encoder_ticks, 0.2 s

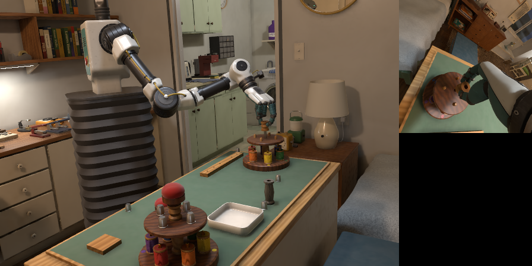R joints 19 33 88 -1 -92 65, 470 -518 174, 0 0 -100, 31 -95 1, 21, tips 15 28 124, 23 63 125, 6 66 125, -10 43 56, -22 42 51. Torso joints 446. Base. Camera -271 -1670 479, 37 90 -24, 92 -39 -7
2261,2428,3053,2033,997,2792,21,15,28,124,23,63,125,6,66,125,-10,43,56,-22,42,51,446,0,0,2048

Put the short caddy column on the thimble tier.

2256,2425,3045,2030,1009,2795,6,15,38,122,23,59,124,6,59,123,-10,43,55,-22,42,51,446,0,0,2048
